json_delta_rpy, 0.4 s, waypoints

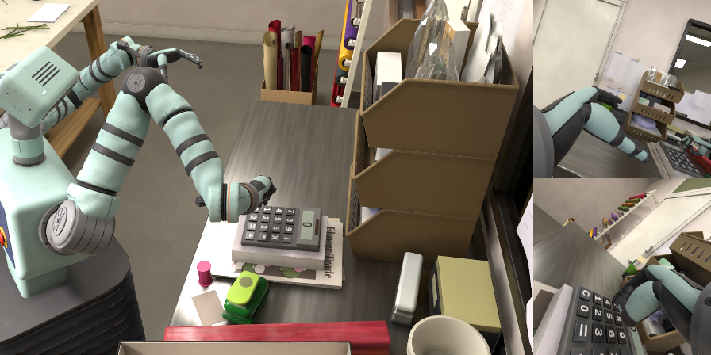R 442 -332 121, 37 14 -92, 86 33 39, 0, tips 18 37 67, 14 40 105, 5 36 63. L 478 87 255, -8 -97 -24, -94 16 -32, 81, tips 13 10 103, 18 -89 104, 3 -89 105. Camera -102 -1097 951, 45 63 -63, 81 -58 0

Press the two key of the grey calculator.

{"right": {"position": {"x": 0.1, "y": -1.7, "z": -9.4}, "thumb": {"thumb_x": -0.1, "thumb_y": 0.4, "thumb_z": 0.2}, "index": {"index_x": -0.1, "index_y": -0.7, "index_z": -0.3}, "middle": {"middle_x": 0.1, "middle_y": 0.3, "middle_z": 0.2}}, "left": {"position": {"x": 0.2, "y": -0.1, "z": -0.3}, "rotation": {"roll": 0.0, "pitch": 0.1, "yaw": 0.0}}}
